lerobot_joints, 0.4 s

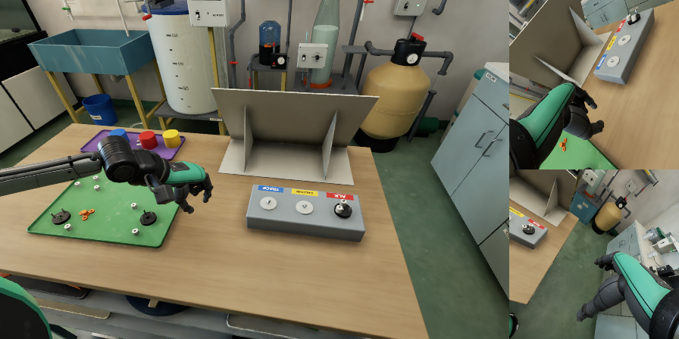R joints 36 112 -26 137 85 -54 43, 381 -321 257, -1 0 -100, 100 0 -1, 96, tips 15 -12 123, 21 106 124, 4 106 125, -13 107 122, -28 104 102. L joints 20 83 -34 123 65 -42 15, 425 272 87, 3 0 -100, -89 46 -2, 15, tips 16 -25 124, 15 -68 126, 6 -44 74, -10 -40 66, -21 -39 59. Torso joints 327. Base. Head 17 39. Camera 103 26 531, 71 23 -67, 30 -96 -1
{"right_j1.pos": 35.6, "right_j2.pos": 112.3, "right_j3.pos": -26.1, "right_j4.pos": 136.5, "right_j5.pos": 84.8, "right_j6.pos": -53.6, "right_j7.pos": 43.4, "right_grip.pos": 100, "right_thumb_x.pos": 15.0, "right_thumb_y.pos": -12.0, "right_thumb_z.pos": 123.1, "right_index_x.pos": 21.1, "right_index_y.pos": 105.7, "right_index_z.pos": 124.2, "right_middle_x.pos": 4.0, "right_middle_y.pos": 106.2, "right_middle_z.pos": 125.3, "right_ring_x.pos": -12.5, "right_ring_y.pos": 106.7, "right_ring_z.pos": 121.6, "right_little_x.pos": -28.1, "right_little_y.pos": 104.4, "right_little_z.pos": 102.2, "left_j1.pos": 20.1, "left_j2.pos": 83.0, "left_j3.pos": -34.5, "left_j4.pos": 123.3, "left_j5.pos": 64.9, "left_j6.pos": -42.2, "left_j7.pos": 14.9, "left_grip.pos": 16, "left_thumb_x.pos": 15.6, "left_thumb_y.pos": -25.3, "left_thumb_z.pos": 124.1, "left_index_x.pos": 15.4, "left_index_y.pos": -67.9, "left_index_z.pos": 125.6, "left_middle_x.pos": 6.2, "left_middle_y.pos": -43.6, "left_middle_z.pos": 74.0, "left_ring_x.pos": -9.7, "left_ring_y.pos": -40.1, "left_ring_z.pos": 65.7, "left_little_x.pos": -21.2, "left_little_y.pos": -39.4, "left_little_z.pos": 59.2, "t1.pos": 327.0, "forward.pos": 0.0, "left.pos": 0.0, "turn_left.pos": 0.0, "pan.pos": 17.2, "tilt.pos": 39.0}

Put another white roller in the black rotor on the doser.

{"right_j1.pos": 35.6, "right_j2.pos": 112.2, "right_j3.pos": -25.9, "right_j4.pos": 136.6, "right_j5.pos": 84.7, "right_j6.pos": -53.7, "right_j7.pos": 43.5, "right_grip.pos": 100, "right_thumb_x.pos": 14.9, "right_thumb_y.pos": -11.9, "right_thumb_z.pos": 123.1, "right_index_x.pos": 21.1, "right_index_y.pos": 105.6, "right_index_z.pos": 124.3, "right_middle_x.pos": 3.9, "right_middle_y.pos": 106.2, "right_middle_z.pos": 125.3, "right_ring_x.pos": -12.6, "right_ring_y.pos": 106.7, "right_ring_z.pos": 121.6, "right_little_x.pos": -28.2, "right_little_y.pos": 104.3, "right_little_z.pos": 102.2, "left_j1.pos": 17.8, "left_j2.pos": 100.9, "left_j3.pos": -44.1, "left_j4.pos": 115.7, "left_j5.pos": 114.5, "left_j6.pos": -25.6, "left_j7.pos": -40.1, "left_grip.pos": 16, "left_thumb_x.pos": 15.6, "left_thumb_y.pos": -25.4, "left_thumb_z.pos": 124.1, "left_index_x.pos": 15.2, "left_index_y.pos": -67.6, "left_index_z.pos": 125.6, "left_middle_x.pos": 6.1, "left_middle_y.pos": -43.7, "left_middle_z.pos": 74.2, "left_ring_x.pos": -9.7, "left_ring_y.pos": -40.2, "left_ring_z.pos": 65.2, "left_little_x.pos": -21.0, "left_little_y.pos": -39.3, "left_little_z.pos": 59.3, "t1.pos": 327.0, "forward.pos": 0.1, "left.pos": 0.0, "turn_left.pos": 0.0, "pan.pos": 17.2, "tilt.pos": 39.0}
